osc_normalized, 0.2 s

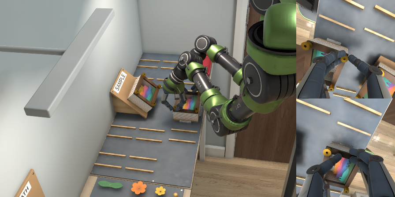R 377 -367 72, 0 0 -100, -90 -43 -1, 18, tips 0 -18 144, 12 17 146, -12 17 146. L 421 -236 74, 0 0 -100, 96 28 0, 10, tips 0 15 145, 12 -8 145, -12 -16 147. Base. Camera 158 946 1128, 24 -74 -63, -97 -24 -8

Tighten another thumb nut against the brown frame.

[0.000, 0.000, 0.000, 0.000, 0.000, 0.000, 0.68, 0.000, -0.010, 0.006, 0.000, 0.008, 0.000, 0.000, 0.000, 0.000, 0.000, 0.000, 0.000, 0.000, 0.000, 0.000, 0.61, 0.000, 0.029, 0.006, 0.000, -0.061, 0.005, 0.000, -0.017, -0.006, 0.000, 0.000, 0.000]
